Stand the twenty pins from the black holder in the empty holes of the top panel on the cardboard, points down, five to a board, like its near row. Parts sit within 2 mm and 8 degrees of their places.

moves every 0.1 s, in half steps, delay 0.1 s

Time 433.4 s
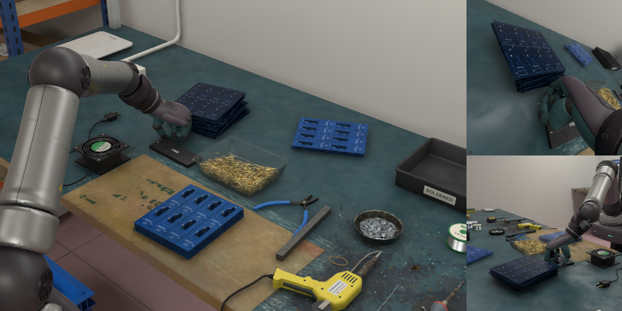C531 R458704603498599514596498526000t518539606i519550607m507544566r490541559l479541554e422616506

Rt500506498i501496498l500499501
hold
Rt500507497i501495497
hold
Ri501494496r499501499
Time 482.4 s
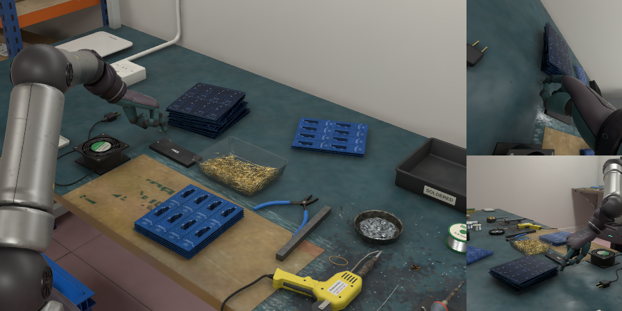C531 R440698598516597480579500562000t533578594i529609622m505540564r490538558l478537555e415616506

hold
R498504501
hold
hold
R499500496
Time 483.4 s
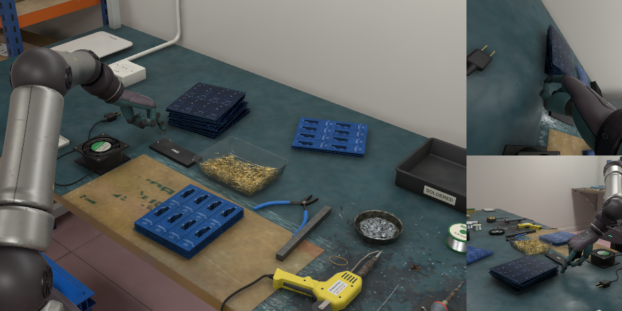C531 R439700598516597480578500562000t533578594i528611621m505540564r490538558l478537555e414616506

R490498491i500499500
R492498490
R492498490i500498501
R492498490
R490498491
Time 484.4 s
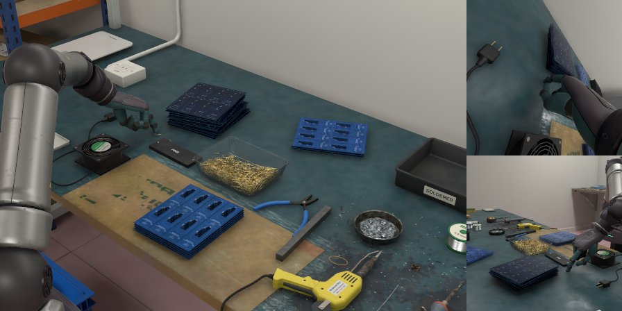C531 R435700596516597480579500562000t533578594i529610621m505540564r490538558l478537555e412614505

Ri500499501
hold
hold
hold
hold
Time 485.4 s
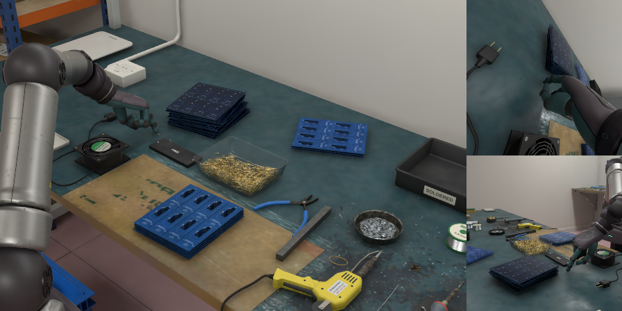C531 R436698595516597480578500562000t533578594i529609622m505540564r490538558l478537555e412613504

R542480460
R551484455i500501500
R549490455
R541494463
R528496472
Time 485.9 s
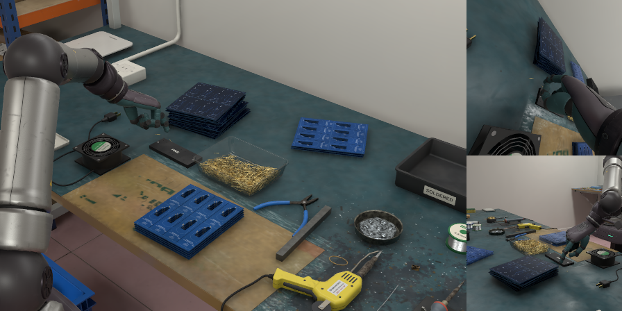C531 R445695587516597480578500562000t533578594i529610621m505540564r490538558l478537555e416606497

R517496483
hold
hold
hold
hold
R490502508
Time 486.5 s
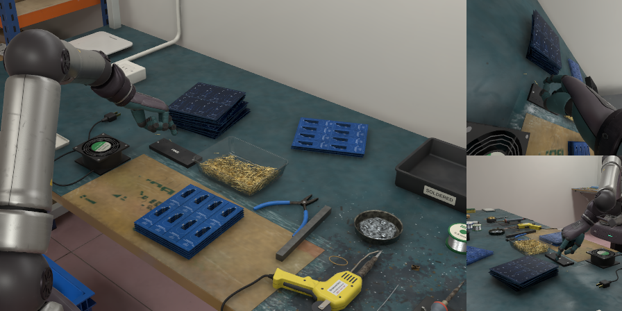C531 R448694585516597480579500562000t533578594i529610621m505540564r490538558l478537555e417604496

R482504520
R469512536
R463516542
R467520536
R477518524
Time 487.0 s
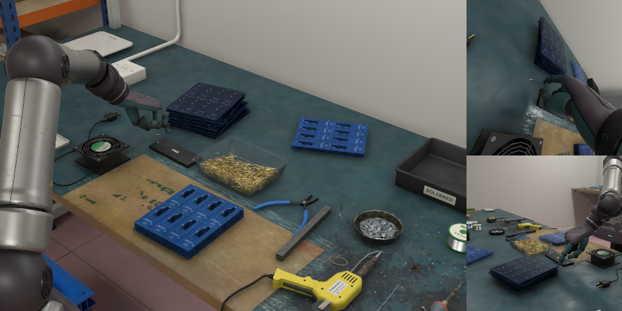C531 R441698593516597480578500562000t533578594i529610621m505540564r490538558l478537555e414610502

R489510511
hold
hold
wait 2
R501502497
R501504497
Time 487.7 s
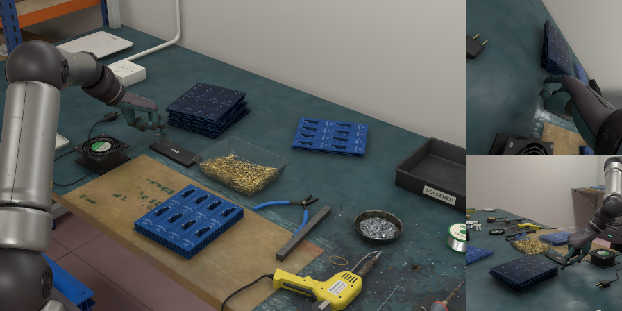C531 R441699594516597480579500562000t533578594i529610621m505540564r490538558l478537555e414612503

hold
hold
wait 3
R497498499
R495498498e506504504
R491498499
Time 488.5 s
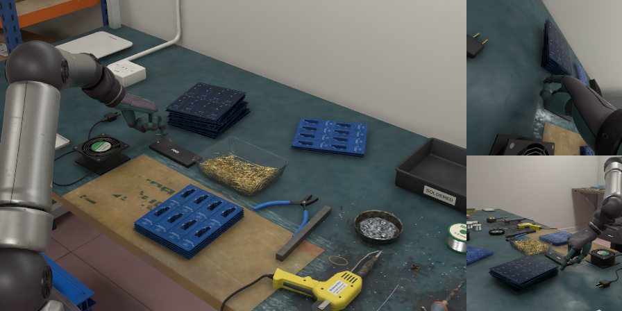C531 R441699594516597480579500562000t533578594i529610621m505540564r490538558l478537555e414612503

R491498499i500499500
R491498499
R491498499
R493498498
R493498498
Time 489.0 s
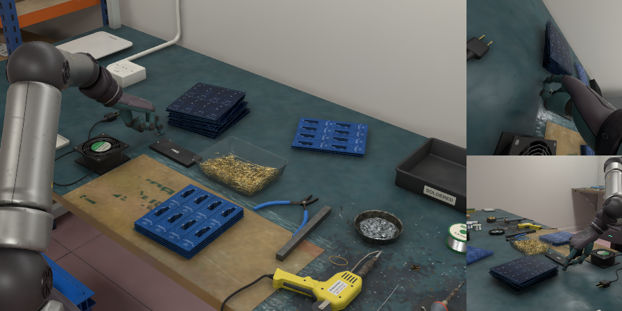C531 R439699594516597480578500562000t533578594i529610621m505540564r490538558l478537555e414613504

R495500498
hold
hold
hold
hold
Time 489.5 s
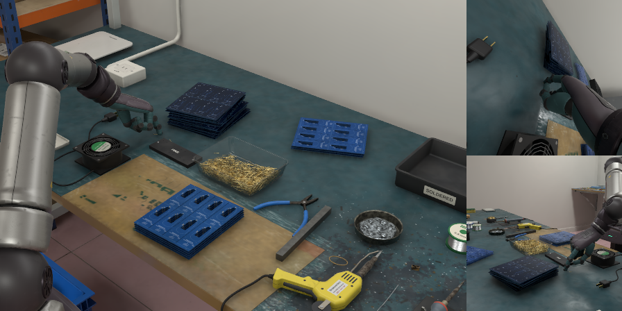C531 R438700594516597480579500562000t533578594i528610621m505540564r490538558l478537555e413613504

R501494497i501500500
R503488497
R507482491
R513478484
R525478471i499500500
R538482460
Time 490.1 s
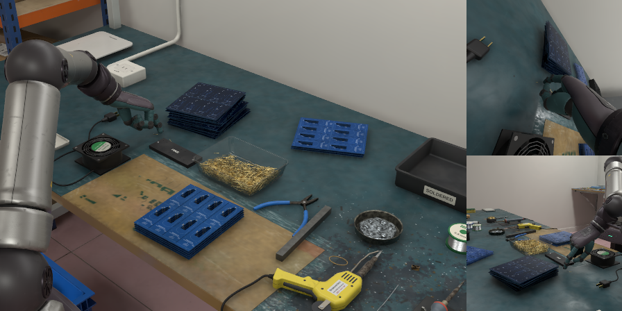C531 R439697593516597480578500562000t533578594i529610621m505540564r490538558l478537555e414610501

R545490450
R541500452
R529508463
R519514476
R508514488
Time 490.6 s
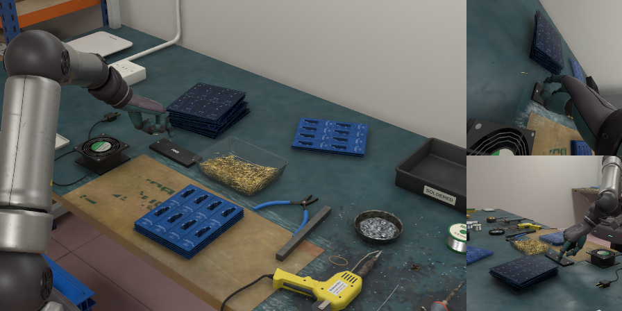C531 R447697584516597480578500562000t533578594i528610621m505540564r490538558l478537555e417605496

R503514492
hold
hold
hold
hold
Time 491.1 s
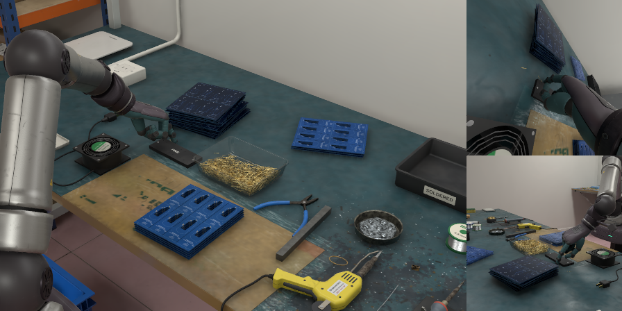C531 R448699583516597480579500562000t533578594i528610621m505540564r490538558l478537555e417605496

hold
R499500498
R499504498
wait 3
Ri501500500
hold
hold
R498498501
hold
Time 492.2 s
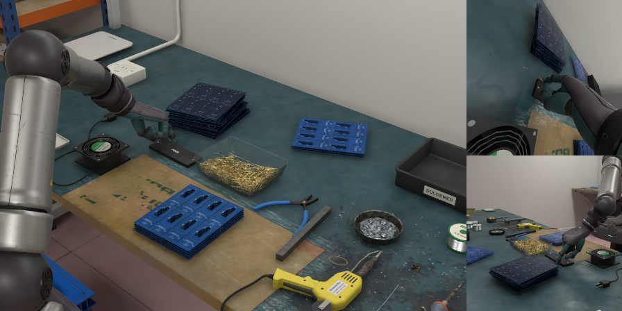C531 R448700583516597480579500562000t533578594i529610621m505540564r490538558l478537555e417605496

R494498502
R494498502i501499501
R494498502
R496498501
R494498502i501500500
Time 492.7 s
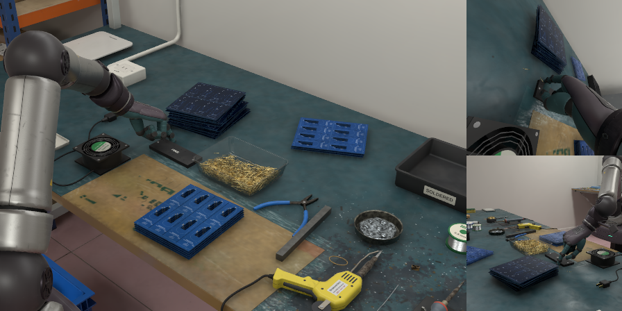C531 R447699584516597480579500562000t533578594i529610622m505540564r490538558l478537555e416606497

R494500502i500499500
hold
Ri500500499
Ri501499500
hold
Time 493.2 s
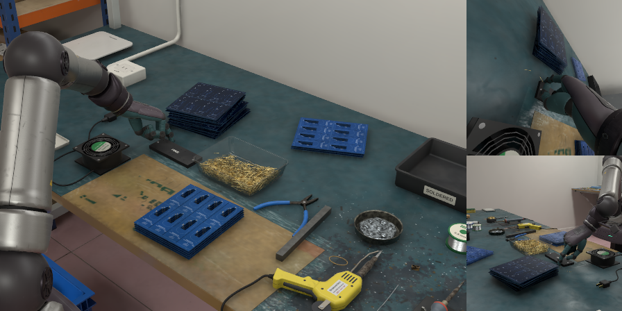C531 R446700585516597480579500562000t533578594i528610621m505540564r490538558l478537555e416606497

hold
hold
hold
R498498501
R496498501i501498501
R493498505
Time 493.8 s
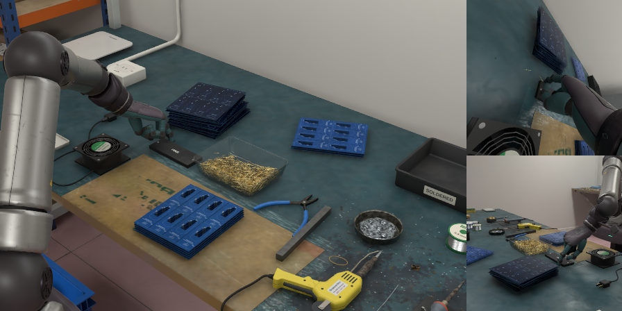C531 R446700585516597480579500562000t533578594i529610621m505540564r490538558l478537555e416606498

R493498503
R493498505
R493500503
R493500505
R493500503
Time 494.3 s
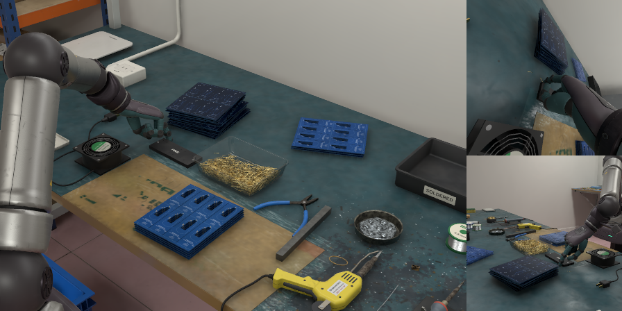C531 R444700586516597480579500562000t533578594i529610622m505540564r490538558l478537555e415607498

hold
hold
hold
hold
Ri502499500
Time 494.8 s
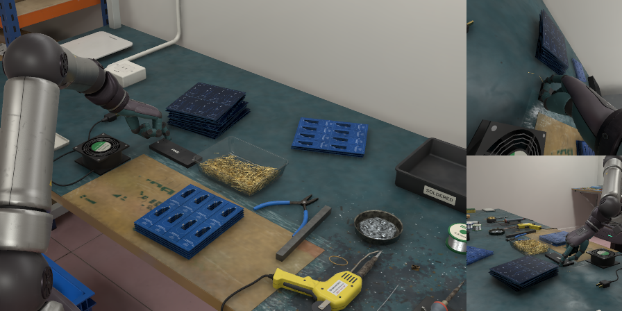C531 R444700587516597480579500562000t533578594i528610622m505540564r490538558l478537555e415607499

hold
hold
hold
R498498501
R494498502
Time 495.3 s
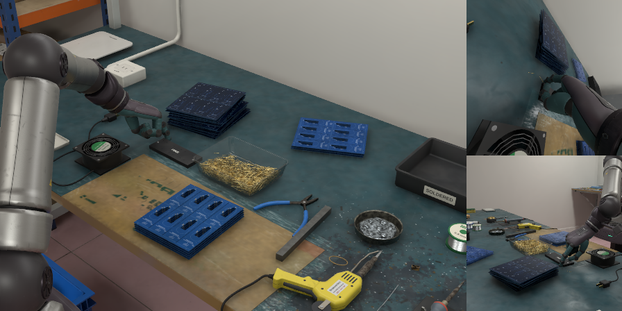C531 R444700587516597480579500562000t533578594i529610621m505540564r490538558l478537555e415607499

R493498505
R493498505
R493498505
R493500503i500499500
hold
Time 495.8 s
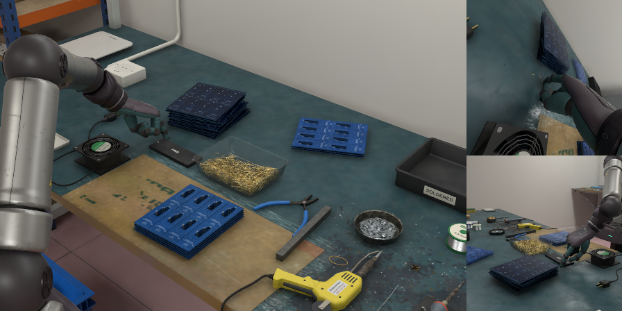C531 R442700588516597480579500562000t533578594i530610621m505540564r490538558l478537555e414608500

R497498499
R501492497i500499501
R505484496i500498501
R510468494i500499501
R512456491i500501500
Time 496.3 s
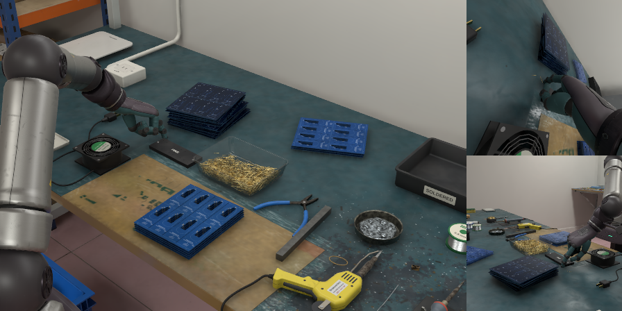C531 R442698588516597480579500562000t533578594i529609622m505540564r490538558l478537555e415608499

R507462491
hold
R500494496
hold
hold
R513498489
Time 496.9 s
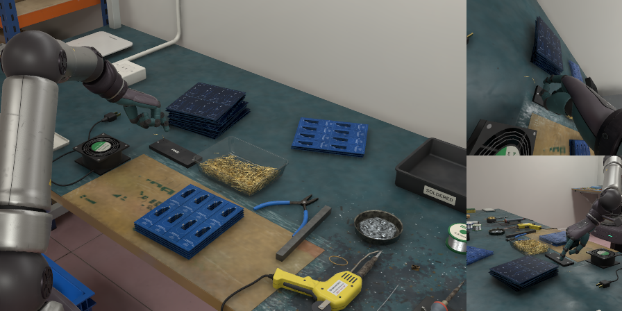C531 R443693587516597480578500562000t533578594i529610622m505540564r490538558l478537555e415605497

R526496479
R548496464
R563496452
R581496437
R590498429e535468457
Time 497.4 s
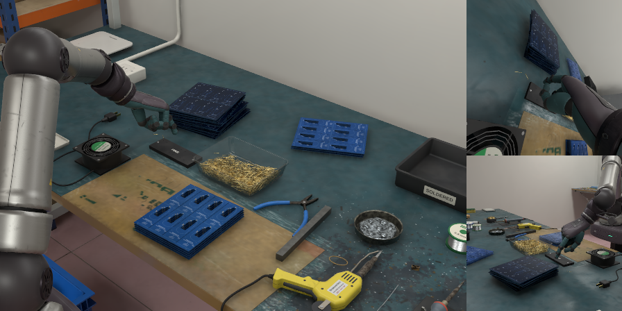C531 R452693581516597480578500562000t533578594i529610622m505540564r490538558l478537555e419601492

R587500430e534472461
R575502439e528480468
R553502454e517486478
R536504467e512492487
hold
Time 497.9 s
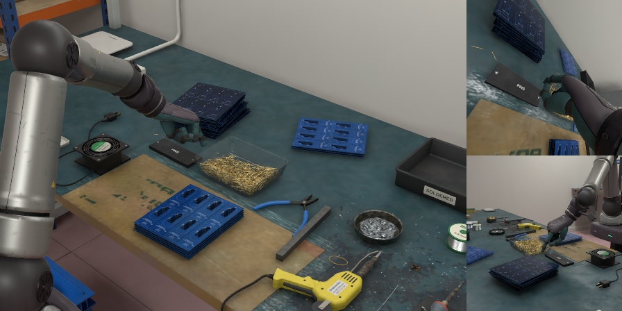C531 R468693568516597480578500562000t533578594i529610622m505540564r490538558l478537555e424596485

R507500491
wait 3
R501498497
R504498494
R508498493
R511498489
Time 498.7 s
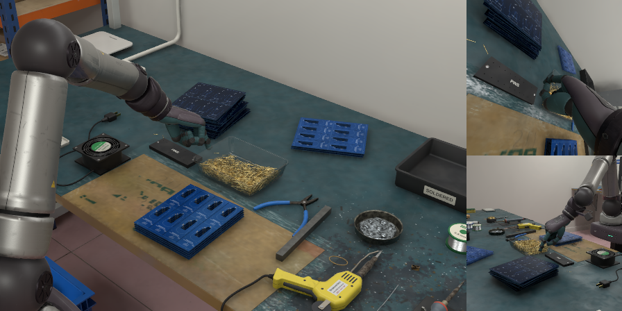C531 R470694567516597480578500562000t533578594i529610622m505540564r490538558l478537555e425596484

R511498489
R512498487
R512498487
R512498487
R510498488
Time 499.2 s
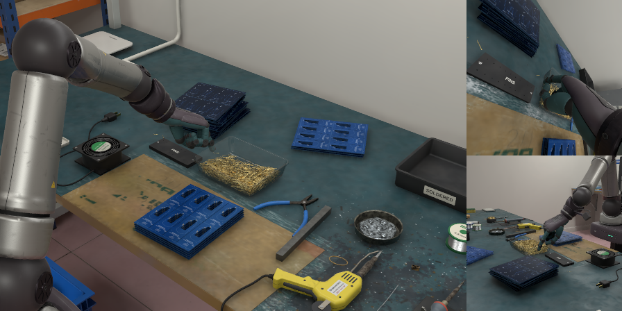C531 R472694565516597480578500562000t533578594i529610622m505540564r490538558l478537555e425595483

R510498488
R510498488
R511500489i499501499
R511500489
R512498487i499500499
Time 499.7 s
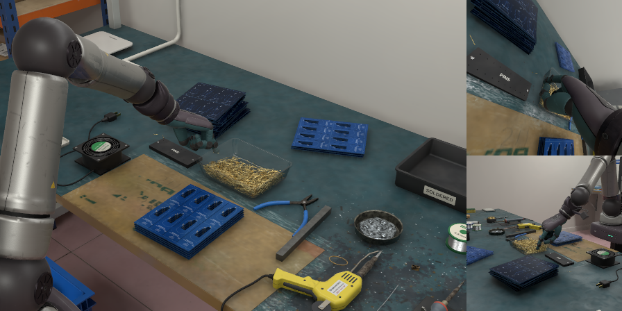C531 R475694563516597480578500562000t533578594i529610621m505540564r490538558l478537555e426595482

R512498487
R512498487i499499500
R511498489i499499501
R509498490i499498501
hold
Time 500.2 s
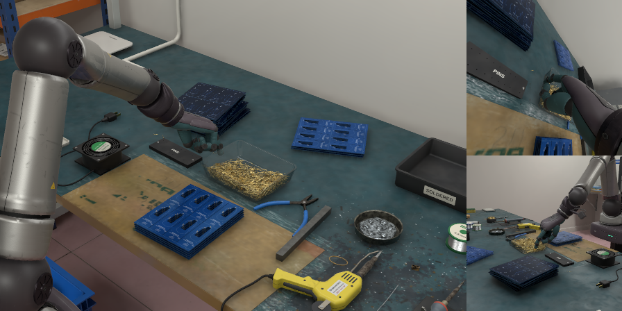C531 R477694560516597480578500562000t533578594i529610621m505540564r490538558l478537555e426594481

R502498495i499500500
Ri499500500
hold
Ri500501500
Ri501501500
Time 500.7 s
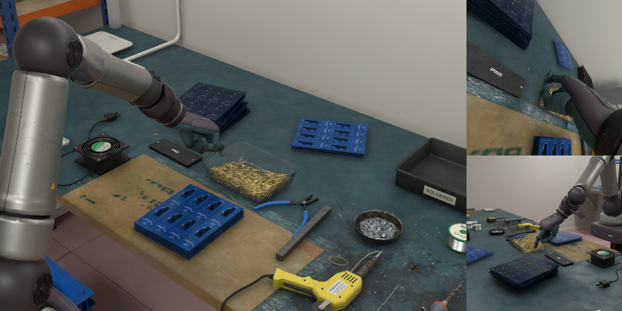C531 R478694560516597480578500562000t533578594i528609621m505540564r490538558l478537555e427594480

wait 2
R496498506
R492498518
R496500540
R503504557
R507504547
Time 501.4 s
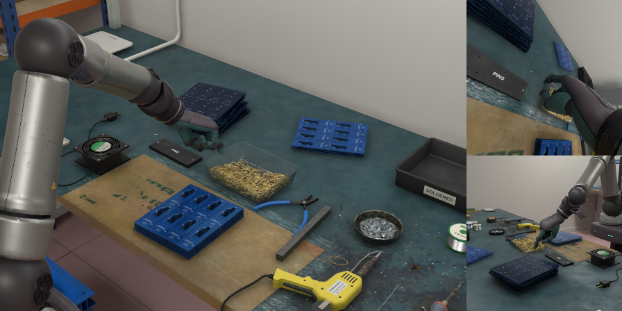C531 R477694564516597480578500562000t533578594i529610621m505540564r490538558l478537555e427596484

R506502526
hold
hold
hold
R501508504
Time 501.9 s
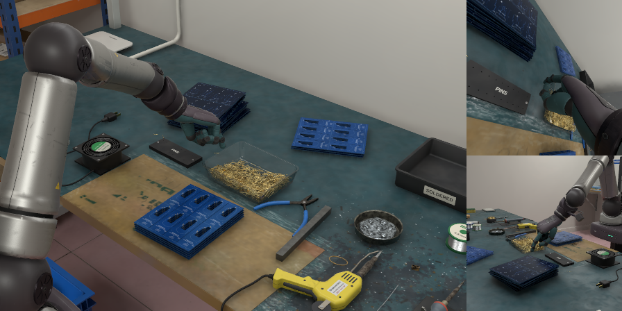C531 R478694569516597480579500562000t533578594i529610621m505540564r490538558l478537555e428598487

R504516509
R504524511
R503524507
hold
R500506500
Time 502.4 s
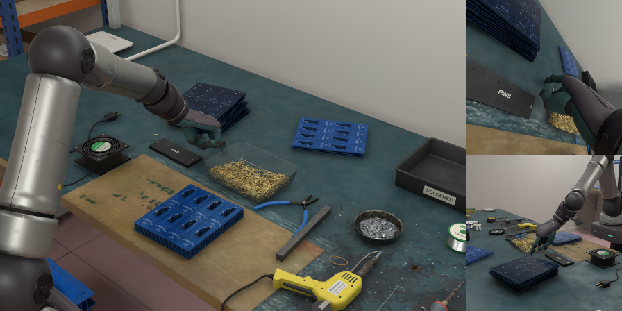C531 R478699572516597480578500562000t533578594i529610621m505540564r490538558l478537555e428601490

hold
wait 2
R501500497
R501502497
hold
hold
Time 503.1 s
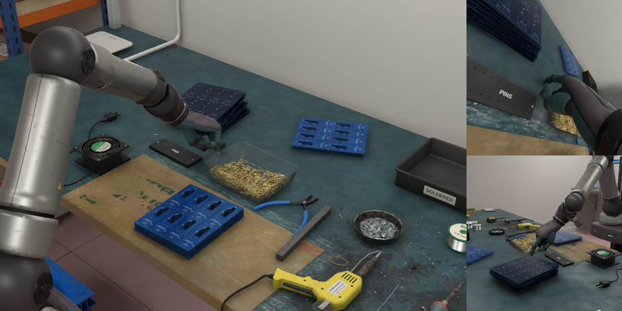C531 R478699572516597480579500562000t533578594i529610621m505540564r490538558l478537555e428601490

R499500498
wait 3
R497498497
R495498498
R490498497
R491498499
R489498500
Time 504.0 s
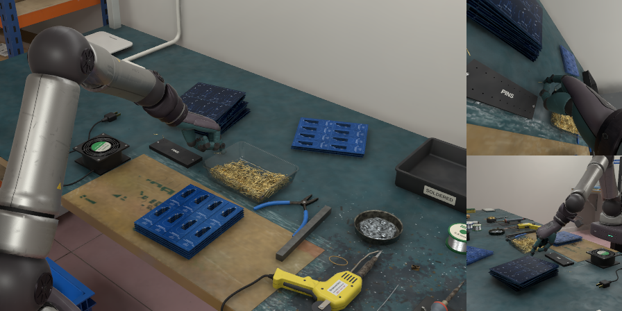C531 R477700572516597480579500562000t533578594i529610621m505540564r490538558l478537555e428601490

R491498499
R489498500
R491498499
R491498499
R491500499
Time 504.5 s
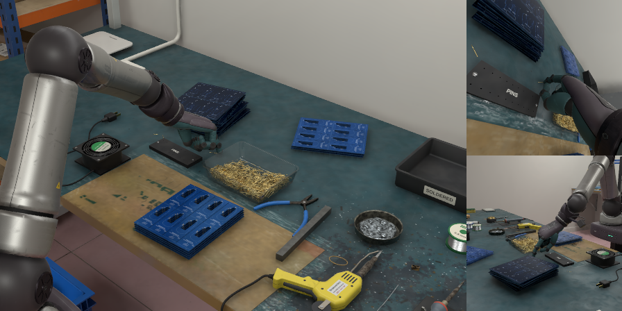C531 R475699572516597480579500562000t533578594i529610621m505540564r490538558l478537555e427601491

hold
hold
hold
hold
hold
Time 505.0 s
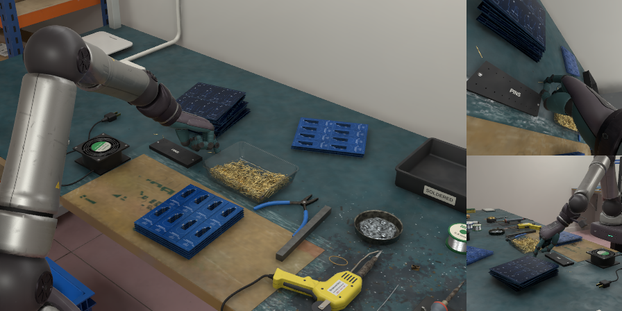C531 R474700572516597480579500562000t533578594i529610621m505540564r490538558l478537555e426601491

R501492497
R502482499
R503458507
R502434516
R504420526
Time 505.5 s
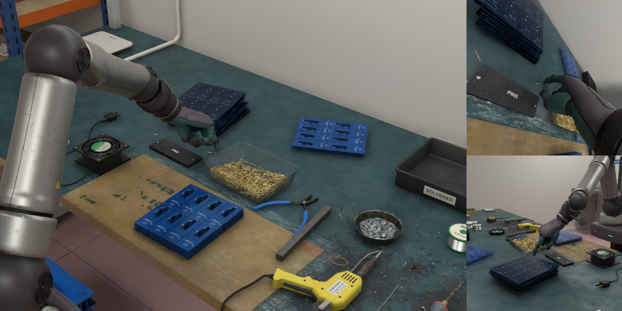C531 R475694573516597480579500562000t533578594i529610621m505540564r490538558l478537555e427600489

R503420529
R502446521
R499472509
R500492500
hold
